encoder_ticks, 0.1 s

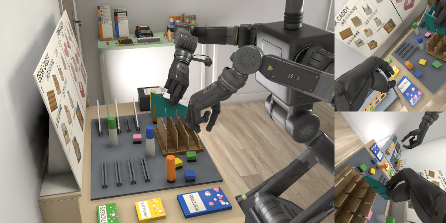R joints 94 26 -83 108 70 -53 -9, 479 57 196, 46 4 -89, 4 100 7, 0, tips 15 39 124, 23 53 126, 6 53 125, -10 44 56, -22 42 50. L joints 116 79 -95 116 87 -69 24, 451 339 240, 0 0 -100, -97 25 0, 14, tips 15 -32 125, 23 -62 125, 6 -61 126, -10 -40 66, -21 -39 59. Torso joints 256. Base. Camera 693 1106 676, -17 -88 -44, -98 19 -2
3116,2349,1103,3274,2850,1447,1946,0,15,39,124,23,53,126,6,53,125,-10,44,56,-22,42,50,3368,2950,972,3362,3033,1263,2319,14,15,-32,125,23,-62,125,6,-61,126,-10,-40,66,-21,-39,59,256,0,0,2048

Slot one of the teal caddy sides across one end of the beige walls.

3115,2315,1105,3273,2866,1448,1930,0,17,55,117,21,43,122,6,46,122,-10,44,56,-22,42,50,3367,2950,972,3362,3032,1263,2320,14,15,-32,125,23,-62,125,6,-61,126,-10,-40,66,-21,-40,59,256,0,0,2048
